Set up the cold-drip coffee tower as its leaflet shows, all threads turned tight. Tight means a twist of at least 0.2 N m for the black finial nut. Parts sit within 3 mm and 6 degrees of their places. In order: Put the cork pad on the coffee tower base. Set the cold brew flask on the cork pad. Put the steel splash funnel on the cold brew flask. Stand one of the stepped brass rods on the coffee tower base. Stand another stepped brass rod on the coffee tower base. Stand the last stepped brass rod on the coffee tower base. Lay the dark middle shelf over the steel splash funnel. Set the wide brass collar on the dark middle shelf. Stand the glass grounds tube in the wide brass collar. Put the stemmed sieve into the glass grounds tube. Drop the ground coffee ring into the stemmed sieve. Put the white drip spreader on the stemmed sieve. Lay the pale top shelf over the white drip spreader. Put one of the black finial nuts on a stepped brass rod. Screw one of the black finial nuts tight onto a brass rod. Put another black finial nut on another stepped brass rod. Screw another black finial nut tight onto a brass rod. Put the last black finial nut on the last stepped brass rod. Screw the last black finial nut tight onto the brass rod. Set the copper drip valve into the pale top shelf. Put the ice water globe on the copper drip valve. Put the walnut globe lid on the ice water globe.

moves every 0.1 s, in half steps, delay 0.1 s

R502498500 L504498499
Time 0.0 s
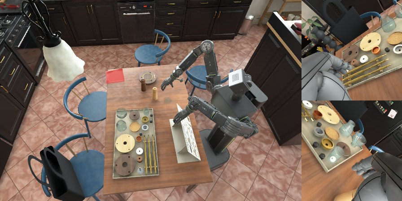C554 R541818514500600500407500463081t513490603i518589604m503590605r489590602l476588586e611720536 L556793421500600500593500537081t513510603i518411604m503410605r489410602l476412586e615723367

R504494499 L504494499
R504482499e498484500 L502482500e498484500
R504464499e498466500 L502464498e498466500
R502446498e498450500 L503448497e500450500
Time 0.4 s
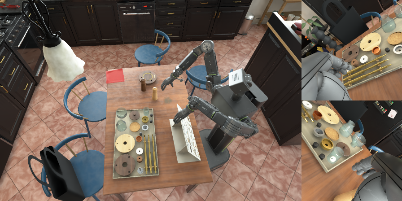C554 R541816514500600500407500463081t513490603i518589604m503590605r489590602l476588586e612719536 L556791421500600500593500537081t513510603i518411604m503410605r489410602l476412586e615723367

R502434498e504444499 L504436499e502446500
R504434499e505444497 L504436499e502446500
R504442499e502448500 L502442500e500448500
R504448499e498450500 L503448497e498450500
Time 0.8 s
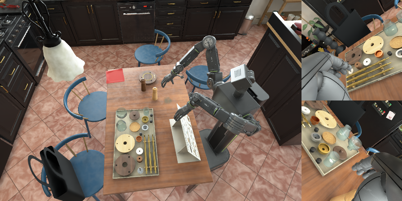C554 R541805514500600500407500463081t513490603i518589604m503590605r489590602l476588586e612710536 L557781421500600500593500537081t513510603i518411604m503410605r489410602l476412586e615714367

R502448500e496450501 L502448500e498450500
R502448500e498450500 L502448500e498450500
R502452500e494452501 L504454499e497452503
R504466499e489462505 L504468499e495458503
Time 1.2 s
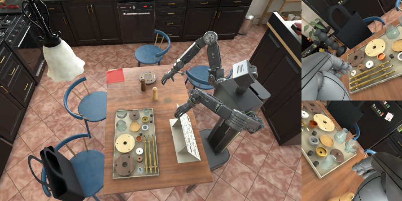C554 R541797514500600500407500463081t513490603i518589604m503590605r489590602l476588586e612701536 L556772421500600500593500537081t513510603i518411604m503410605r489410602l476412586e615705367

hold
hold
hold
hold
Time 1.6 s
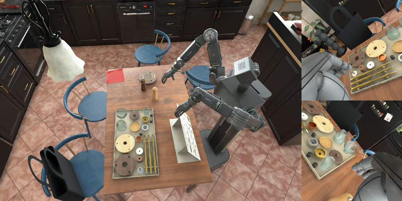C554 R541794514500600500407500463081t513490603i518589604m503590605r489590602l476588586e611696536 L556769421500600500593500537081t513510603i518411604m503410605r489410602l476412586e615699367

hold
R502472491500492500500
R500450480500482500500
R496434454500474502500
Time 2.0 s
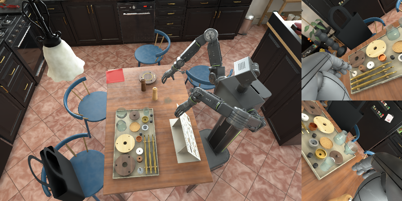C554 R540792514500600500408500461081t513490603i518589604m503590605r489590602l476588586e612696536 L556769421500600500593500537081t513510603i518411604m503410605r489410602l476412586e615699367

R492434424500468502500
R489442402500464500500 L503498497
R488448388500464500500
R487454384498464500500
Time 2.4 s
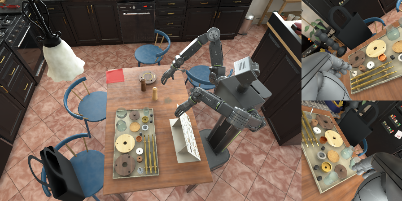C554 R538781501500600501417500444081t513490603i518589604m503590605r489590602l476588586e614693534 L557769421500600500593500537081t513510603i518411604m503410605r489410602l476412586e615699367

R487454384498464500500
R487454384498464500500
R487456384498464500500e448504479
R488472388496462501500
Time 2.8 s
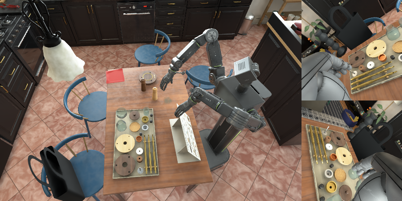C554 R535773481500600501431501427081t513490603i518589604m503590605r489590602l476588586e607691529 L556769421500600500593500537081t513510603i518411604m503410605r489410602l476412586e615699367

R490490396496460501500
R493518420496462501500
R496540444498466500500
R499552467498472500500
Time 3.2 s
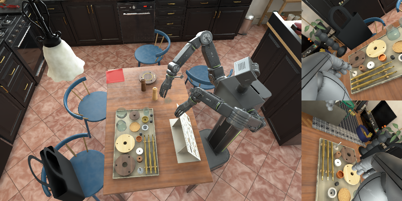C554 R533773464500600501450501414081t513490603i518589604m503590605r489590602l476588586e596694526 L556769421500600500593500537081t513510603i518411604m503410605r489410602l476412586e615699367

R501550484498480500500
R503534493498488500500
hold
hold
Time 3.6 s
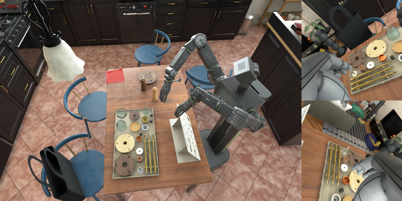C554 R532780462500600500460500408081t513490603i518589604m503590605r489590602l476588586e588700526 L556769421500600500593500537081t513510603i518411604m503410605r489410602l476412586e615699367

hold
hold
hold
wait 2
R506498499
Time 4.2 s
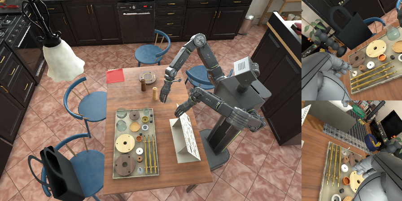C554 R532781462500600500460500408081t513490603i518589604m503590605r489590602l476588586e588700527 L556769421500600500593500537081t513510603i518411604m503410605r489410602l476412586e615699367

hold
hold
hold
hold
R502498498 B501499498
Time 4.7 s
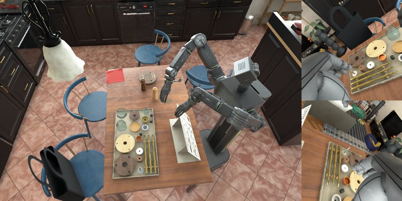C554 R533781462500600500460500408081t513490603i518589604m503590605r489590602l476588586e588700527 L556769421500600500593500537081t513510603i518411604m503410605r489410602l476412586e615699367

B504495491
B508488481
B513482471
B517476461
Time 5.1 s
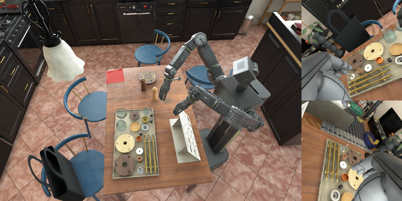C554 R531780468500600500457500410081t513490603i518589604m503590605r489590602l476588586e588700530 L553769426500600501594500534081t513510603i518411604m503410605r489410602l476412586e610699370

B520470452
B523465444
B526461437
B529457431
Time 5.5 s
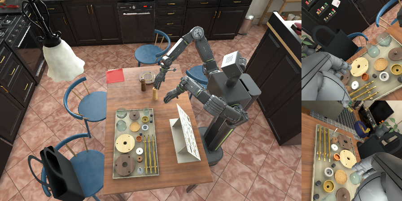C554 R522781498500600500444500417081t513490603i518589604m503590605r489590602l476588586e588700549 L538769453500600500598500519081t513510603i518411604m503410605r489410602l476412586e589699387

B530453426
B531451422
B532450420
B533449419
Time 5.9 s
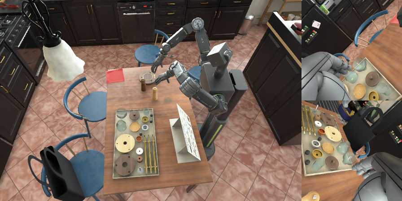C554 R518781543500600500427500432081t513490603i518589604m503590605r489590602l476588586e594700577 L524769496500600500600500497081t513510603i518411604m503410605r489410602l476412586e560699419

B533449419
B532450420
B531452423
B529455428
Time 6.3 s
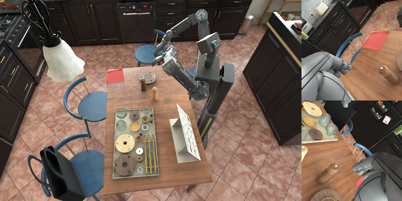C554 R526781591500600500413500451081t513490603i518589604m503590605r489590602l476588586e608700606 L520769544500600500596500473081t513510603i518411604m503410605r489410602l476412586e536699461

B527458434
B525462440
B522468448
B518473456
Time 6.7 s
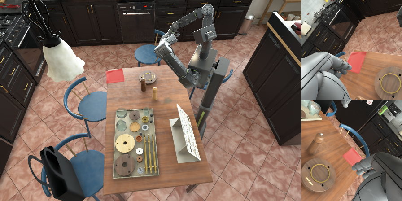C554 R541781628500600500405500469081t513490603i518589604m503590605r489590602l476588586e625700627 L526769583500600500589500455081t513510603i518411604m503410605r489410602l476412586e525699499

B515479465
B511485475
B506491485
hold
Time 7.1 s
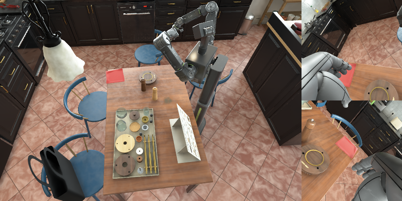C554 R550781644500600500402500478081t513490603i518589604m503590605r489590602l476588586e635700636 L531769601500600500585500447081t513510603i518411604m503410605r489410602l476412586e522699520

hold
hold
hold
hold
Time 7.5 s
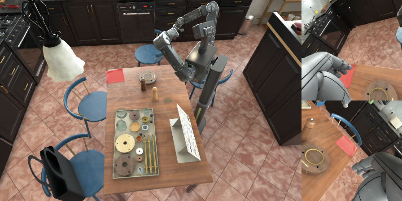C554 R551780644500600500402500479081t513490603i518589604m503590605r489590602l476588586e636700637 L532769600500600500584500446081t513510603i518411604m503410605r489410602l476412586e522699522

hold
hold
hold
hold
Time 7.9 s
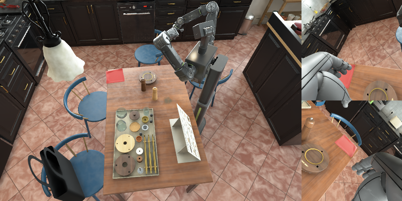C554 R551781645500600500402500479081t513490603i518589604m503590605r489590602l476588586e636700637 L532769601500600500584500446081t513510603i518411604m503410605r489410602l476412586e522699522

hold
hold
hold
hold
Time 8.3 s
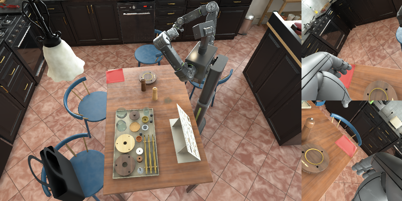C554 R551781644500600500402500479081t513490603i518589604m503590605r489590602l476588586e636700637 L532769601500600500584500446081t513510603i518411604m503410605r489410602l476412586e522699522

Li499500500m500508500r500503501
Li497500500m500529494r500520500l501510505
Li496500500m501547476r501549484l504536503
Li496500500m502543464r502552462l506553484
